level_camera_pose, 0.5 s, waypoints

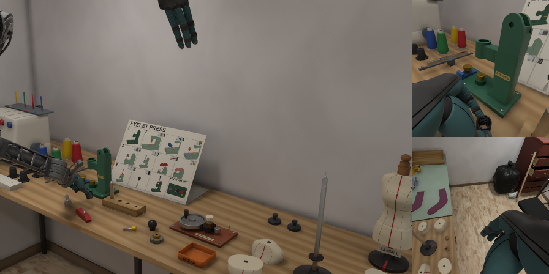R -50 59 1094, 22 88 42, 35 33 -88, 96, tips 15 -12 123, 21 106 124, 4 106 125, -13 107 122. L -446 733 1633, 54 81 24, 41 0 -91, 10, tips 15 -28 124, 15 -63 125, 6 -44 66, -10 -41 57. Base. Camera 784, 1 28 96, 100 -3 0
R488515523522588542535533412096t500500500i500500500m500500500r500500500 L389683658554581524541500409010t500500500i500500500m500500500r500500500 B500500500

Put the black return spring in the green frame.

R487515523 L386659668553580528554494416000t501489497i502510497m500500497r500499499
